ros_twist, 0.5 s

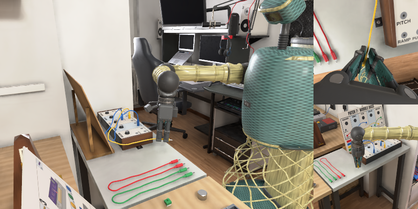R 695 213 58, 9 0 -100, -18 -98 -2, 10. Base. Camera 846 1029 471, -15 -94 -31, -99 16 -1

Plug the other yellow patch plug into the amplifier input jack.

twist: {linear: {x: 0.024, y: -0.156, z: 0.082}, angular: {x: 0.05, y: -0.58, z: 0.17}}
gripper: {position: 0.000}
cmd_vel: {linear: {x: 0.000, y: 0.000}, angular: {z: 0.000}}
